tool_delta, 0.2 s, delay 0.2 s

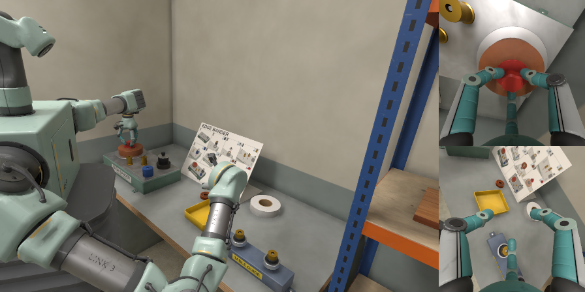R 41 444 757, 2 57 82, 100 0 -3, 72, tips 0 -44 147, 38 22 147, -38 22 147. L -468 548 1383, 0 100 -1, -100 0 -9, 34, tips 0 25 146, 21 -11 146, -22 -14 146. Base. Camera 1486, 2 36 93, 100 -5 0

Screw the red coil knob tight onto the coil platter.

R500500500500500500499t500500499i500500500m500500500 L498500500500499528485t500486494i480510490m514510493 B500500500
